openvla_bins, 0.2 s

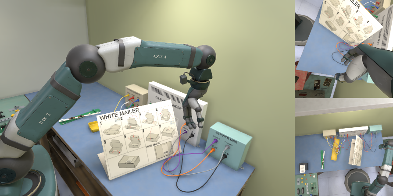R 171 95 669, 19 97 -15, -28 20 94, 42, tips 15 18 124, 21 75 125, 4 75 125. Base. Camera 720, 5 -90 -43

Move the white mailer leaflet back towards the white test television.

128 129 127 128 128 128 110 128 128 128 128 128 128 128 128 128 144 129 144
